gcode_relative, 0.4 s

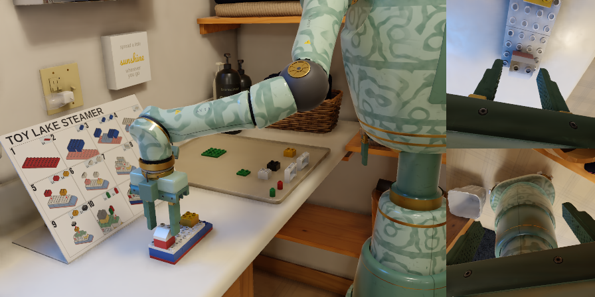R 250 -35 15, 0 0 -100, 0 -100 0, 110. L -140 636 76, 1 0 -100, -58 -81 -1, 48. Base. Camera -943 589 522, 94 -10 -34, -12 -99 -5

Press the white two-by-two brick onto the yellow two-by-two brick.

T2 G91 G1 X46.8 Y-37.3 Z27.9 A0.1 B0.0 C0.5 S48.4
